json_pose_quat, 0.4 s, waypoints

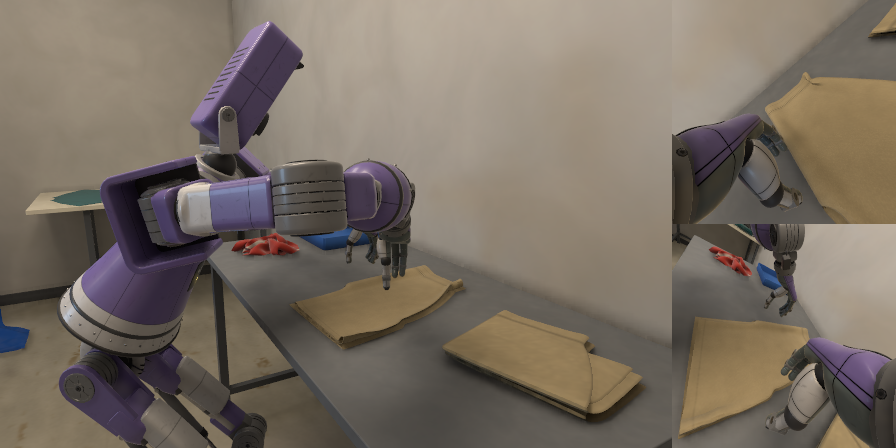R 465 -11 943, 0 0 -100, 18 98 0, 60, tips 15 9 125, 21 84 125, 4 84 125, -12 85 122. L 413 308 885, -13 -1 -99, -89 -45 13, 59, tips 15 -10 124, 21 -84 125, 4 -84 125, -13 -85 122. Base. Camera 383 -943 1273, -3 97 -22, 100 3 -1
{"right": {"position": [0.465, -0.011, 0.943], "rotation": [0.000, 0.089, 0.996, 0.000], "gripper": 0.060, "thumb": [0.015, 0.009, 0.125], "index": [0.021, 0.084, 0.125], "middle": [0.004, 0.084, 0.125], "ring": [-0.012, 0.085, 0.122]}, "left": {"position": [0.413, 0.308, 0.885], "rotation": [0.041, 0.849, -0.524, -0.054], "gripper": 0.059, "thumb": [0.015, -0.010, 0.124], "index": [0.021, -0.084, 0.125], "middle": [0.004, -0.084, 0.125], "ring": [-0.013, -0.085, 0.122]}, "base": [0.000, 0.000, 0.000]}

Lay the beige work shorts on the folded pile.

{"right": {"thumb": [0.015, 0.010, 0.124]}, "left": {"position": [0.426, 0.277, 0.903], "rotation": [0.001, 0.865, -0.502, -0.001], "gripper": 0.060, "index": [0.021, -0.085, 0.125], "middle": [0.004, -0.085, 0.125]}}
